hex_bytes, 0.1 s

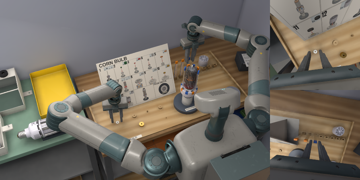R 291 1316 1364, 0 100 0, 93 0 37, 26. L -132 1431 1025, 0 100 0, 99 0 11, 37. Base. Camera 1468, -2 76 65, 100 2 0

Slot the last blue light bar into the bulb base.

803805802800800800F04800800800800800800B57800800800
